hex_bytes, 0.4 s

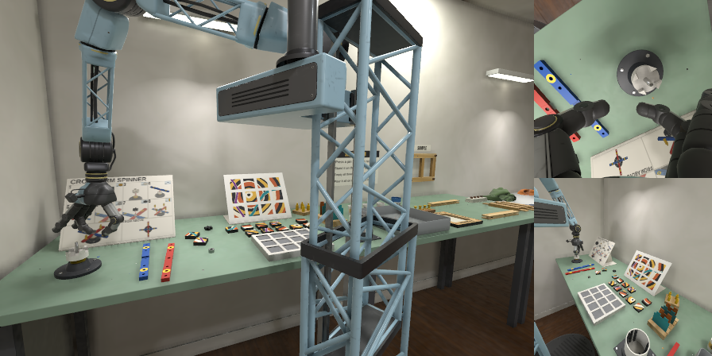R -563 283 774, -5 100 -3, -98 -4 18, 41, tips 0 -33 158, 30 125 157, 0 31 160, -30 119 162. Base. Camera 392, 0 12 99, 100 0 0

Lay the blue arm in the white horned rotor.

65B39E93B84D7CD2B9C8A8007EF8228007DA8258007677D48007DA824800800800
